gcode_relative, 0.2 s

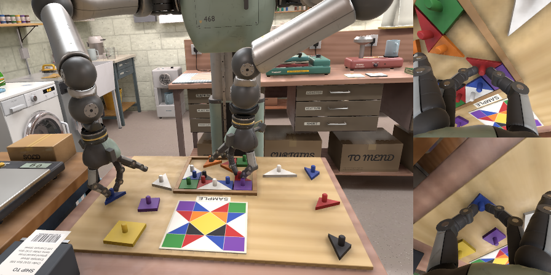R 507 -281 840, -10 4 -99, -88 46 10, 9, tips 0 -15 145, 23 100 131, 0 12 147, -23 103 129. L 385 52 837, -7 -8 -99, 65 75 -11, 12, tips 0 15 144, 23 -94 136, 0 -14 146, -23 -98 133. Base. Camera 1147 122 1243, -91 -19 -36, -18 98 -6

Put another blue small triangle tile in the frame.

T1 G91 G1 X-0.1 Y0.6 Z11.5 A0.5 B0.1 C0.0 S0.0
T1 M100 (thumb) 0.0 -2.3 0.1
T1 M100 (index) 0.0 -1.8 1.7
T1 M100 (middle) 0.0 0.4 -0.9
T1 M100 (ring) 0.0 -3.0 3.0
T2 G91 G1 X0.1 Y0.3 Z3.6 A0.0 B0.0 C0.0 S22.4
T2 M100 (thumb) 0.0 5.6 -0.2
T2 M100 (middle) 0.0 -3.2 -0.2
